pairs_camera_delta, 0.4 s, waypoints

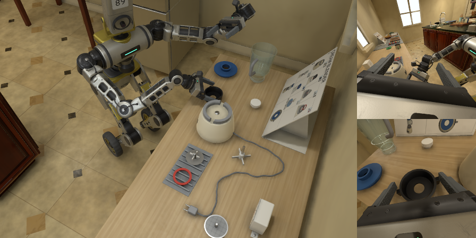R 171 -133 1414, 87 28 40, 4 77 -63, 110. L 179 -378 1287, -70 62 -34, -61 -28 74, 110. Base. Camera 1047, -1 -64 -77

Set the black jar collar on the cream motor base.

R: position x=+0 y=+0 z=+1 grip=-31 | L: position x=+0 y=+0 z=+0
